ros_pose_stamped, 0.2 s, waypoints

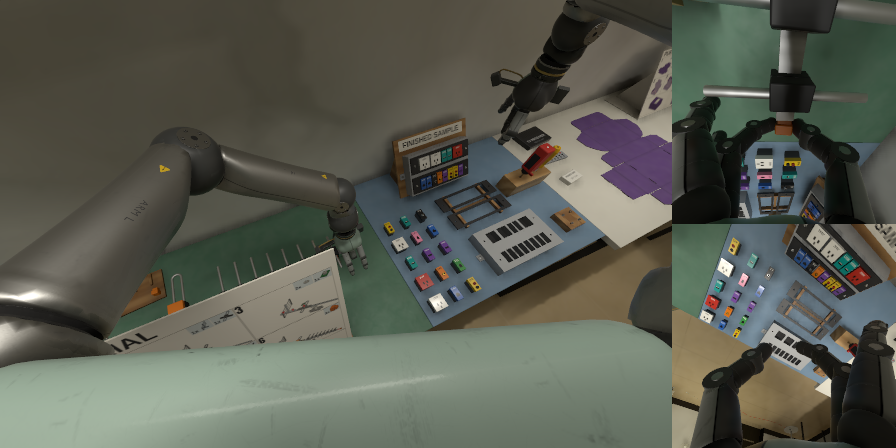R 631 -480 414, 0 0 -100, 86 -51 0, 27, tips 0 -23 145, 23 93 137, 0 21 146, -23 102 129. L 478 -70 109, 11 -10 -99, 93 35 7, 13, tips 0 16 144, 23 -78 145, 0 -15 146, -23 -78 145. Base. Camera 126 -9 847, 52 -3 -86, -7 -100 0
right_pose: {position: {x: 0.6315, y: -0.4802, z: 0.4144}, orientation: {x: 0.868, y: 0.497, z: -0.001, w: 0.001}}
right_gripper: {position: 0.0267}
right_thumb: {thumb_x: 0.0000, thumb_y: -0.0230, thumb_z: 0.1446}
right_index: {index_x: 0.0230, index_y: 0.0928, index_z: 0.1373}
right_middle: {middle_x: 0.0000, middle_y: 0.0214, middle_z: 0.1465}
right_ring: {ring_x: -0.0230, ring_y: 0.1022, ring_z: 0.1293}
left_pose: {position: {x: 0.4783, y: -0.0704, z: 0.1088}, orientation: {x: 0.568, y: 0.819, z: -0.012, w: 0.075}}
left_gripper: {position: 0.0130}
left_thumb: {thumb_x: 0.0000, thumb_y: 0.0161, thumb_z: 0.1441}
left_index: {index_x: 0.0230, index_y: -0.0776, index_z: 0.1449}
left_middle: {middle_x: 0.0000, middle_y: -0.0146, middle_z: 0.1459}
left_ring: {ring_x: -0.0230, ring_y: -0.0776, ring_z: 0.1452}
base: {forward: 0.0000, left: 0.0000, turn_left: 0.000}

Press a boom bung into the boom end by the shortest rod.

right_pose: {position: {x: 0.6313, y: -0.4802, z: 0.4144}, orientation: {x: 0.866, y: 0.501, z: 0.001, w: 0.000}}
right_gripper: {position: 0.0268}
right_thumb: {thumb_x: 0.0000, thumb_y: -0.0231, thumb_z: 0.1445}
right_index: {index_x: 0.0230, index_y: 0.0974, index_z: 0.1331}
right_middle: {middle_x: 0.0000, middle_y: 0.0204, middle_z: 0.1461}
right_ring: {ring_x: -0.0230, ring_y: 0.1023, ring_z: 0.1292}
left_pose: {position: {x: 0.4776, y: -0.0680, z: 0.1078}, orientation: {x: 0.569, y: 0.819, z: -0.010, w: 0.069}}
left_gripper: {position: 0.0009}
left_thumb: {thumb_x: 0.0000, thumb_y: -0.0168, thumb_z: 0.1242}
left_index: {index_x: 0.0230, index_y: -0.0770, index_z: 0.1452}
left_middle: {middle_x: 0.0000, middle_y: 0.0324, middle_z: 0.1099}
left_ring: {ring_x: -0.0230, ring_y: -0.0769, ring_z: 0.1455}
